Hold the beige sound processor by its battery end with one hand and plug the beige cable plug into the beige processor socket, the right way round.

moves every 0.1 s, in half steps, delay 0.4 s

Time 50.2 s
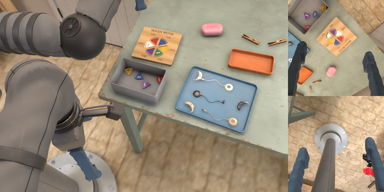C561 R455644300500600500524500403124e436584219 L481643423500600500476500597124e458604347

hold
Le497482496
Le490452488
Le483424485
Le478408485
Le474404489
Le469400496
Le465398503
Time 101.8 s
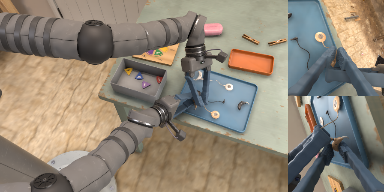C561 R525709363568549555466587464011e444629269 L531703352510574434423464447002e460619355

hold
hold
L496506498
L496508500501502503500
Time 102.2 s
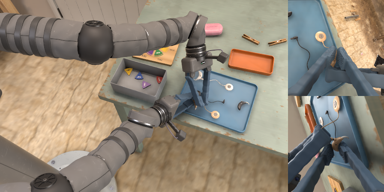C561 R525709363567549555466587464011e444629269 L530704352510575434424463447002e460619355

hold
L496508500
hold
hold
hold
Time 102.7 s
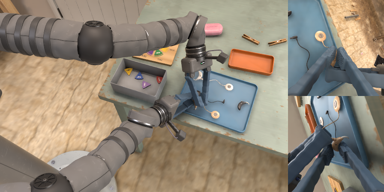C561 R525708363567549555466587464011e444629269 L530704352509575434424463447002e460619355

L498502499
L501500498
L503496499
L503496499
hold
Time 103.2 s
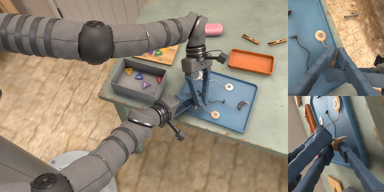C561 R525709363567549555466587464011e444629269 L530704353509575434424463447002e460620355

hold
hold
hold
L498502499500500500510
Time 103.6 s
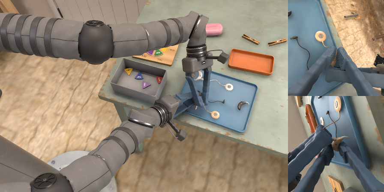C561 R525708363568549555466587464011e444629269 L530704352509575434424463447002e460619356

L498502499500500500507
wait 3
L500500500
hold
L500494504
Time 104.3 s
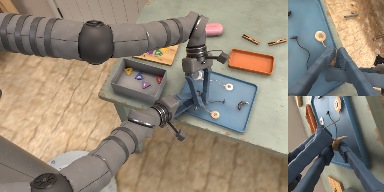C561 R525708363568549555466587464011e444629269 L530704352509575434424463447013e460620355

L500488509
L500476518
L498470521
L498476517
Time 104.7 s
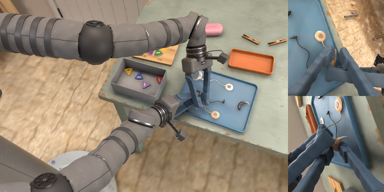C561 R525708363568549555466587464011e444629269 L530704352509575434424463447013e460619355

hold
L501496503
hold
hold
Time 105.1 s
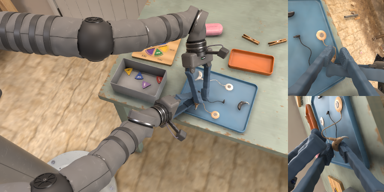C561 R525708363568549555466587464011e444629269 L530700356509575434424463447013e460617356

R500496500505504507500 L490478520500500500517
R499492502511510514500 L478454540
R499490502515516523500 L466432559
R498492504519518529500 L457428564
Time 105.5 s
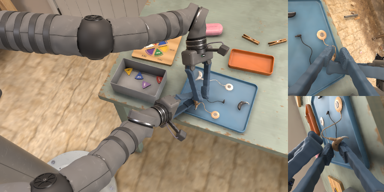C561 R525708363568549555466587464011e444629269 L530699356509575434424463447013e461616357

R499494502520520532500 L457432561
R499494502520522532500 L459440551
R497496501520524532500 L473460531
R499498502520526532500 L486482515
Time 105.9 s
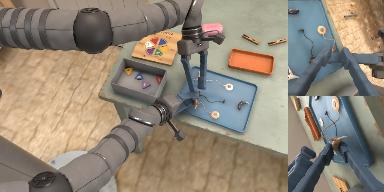C561 R525707363566552554454585474011e444626270 L525690364510575434424463447030e461608357

R499500502520526532500e497486514
R498500504518526531500e499492511
R499500502519526529500 L500500500
R499502502519526529500e498496508
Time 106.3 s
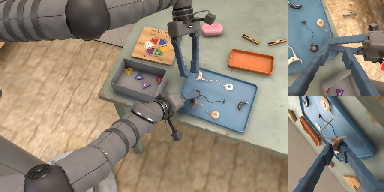C561 R525706363563558552436576492011e444622273 L520682371510575434424463447030e460601359

R497504501519526529500e498500508
R496504503518526531500e497506505
R496504503518528531500e497514501
R496506503516528530500e499522497
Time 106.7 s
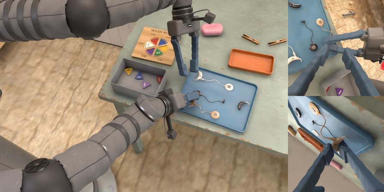C561 R525706364560563549423563512011e443621274 L520682371509575434424463447030e460601359

R499506502517528529500e498530495
R497508501517528529500e496534496
R500508500517530529500
R499508502515532528500
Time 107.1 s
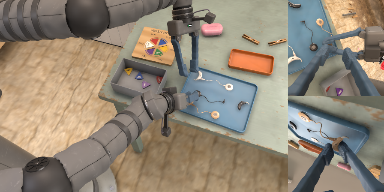C561 R524707364556569547417546531011e443623275 L520682371509575434424463447030e460601359

R499508502515532528500
R498508504515532528500
R497508501515532528500
R497508501514532527500
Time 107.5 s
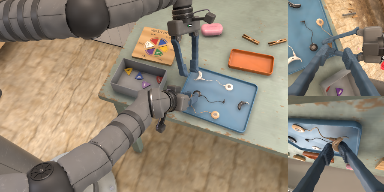C561 R524708364551573545418527550011e442628275 L520682371509575434424463447030e460601359

R499506502511528523500
R499504502506522519500
R499504502504514511500
hold
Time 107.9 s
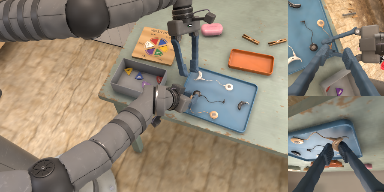C561 R524710365547577542426509567011e441630278 L520682371509575434424463447030e460601359

hold
hold
hold
R501504498
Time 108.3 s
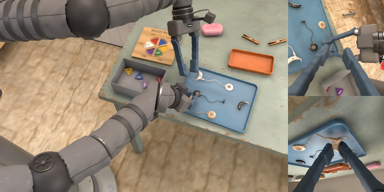C561 R523710365545580540433500574011e440631281 L520682371509575434424463447030e460601359

R501508498
R503510499
R502508501
R500508500
R499506502500500500510
R499504502500500500506
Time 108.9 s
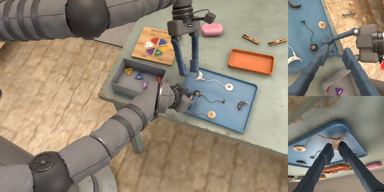C561 R524711365545580540433500574011e440632281 L520682371509575434424463447030e460601359

hold
R500500500
hold
hold
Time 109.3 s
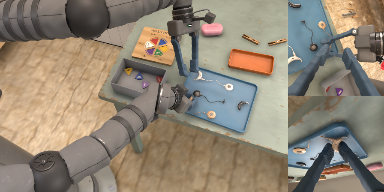C561 R524712365545580540433500574011e439633282 L520682371509575434424463447030e460601359

hold
hold
R500496500
R498492499
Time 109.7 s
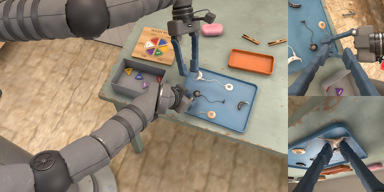C561 R524712365545580540433500574017e439633282 L520682371509575434424463447030e460601359

R497482496
R492472494500500500517
R487458485e523448458
R478444478e528430443
R467430468e528410429
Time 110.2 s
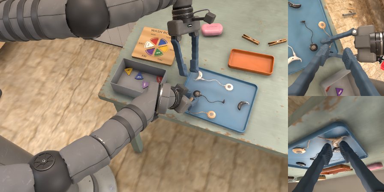C561 R524712365545580540433500574017e440632281 L520682371509575434424463447030e460601359

R457418461e525402423
R455418460e517404426
R458426464e509418437
R472452475e504448460
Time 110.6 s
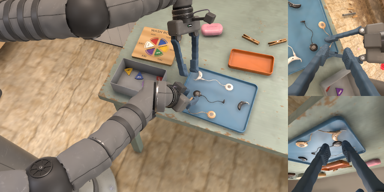C561 R521704362546579540433501575034e444621272 L520682371509575434424463447030e460601359

Re501476480
hold
hold
hold
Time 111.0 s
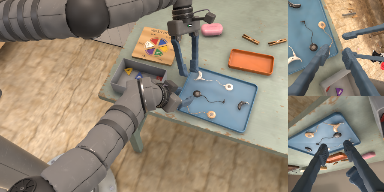C561 R514691356546579540433501575034e446606261 L520682371509575434424463447030e460601359

hold
hold
hold
hold
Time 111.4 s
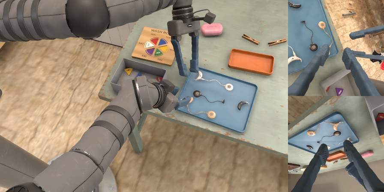C561 R513689355545580540433501574034e446606260 L520682371509575434424463447030e460601359

hold
hold
hold
hold
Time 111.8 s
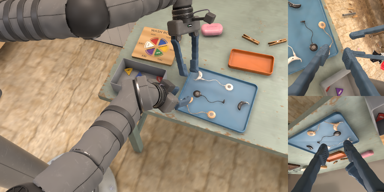C561 R513689355545580540433500574034e446606260 L520682371509575434424463447030e460601359

hold
hold
hold
hold
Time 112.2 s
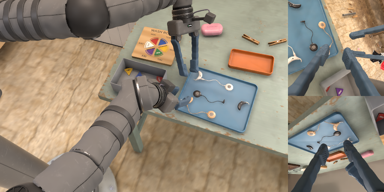C561 R513689355545580540433500574034e446606260 L520682371509575434424463447030e460601359

done
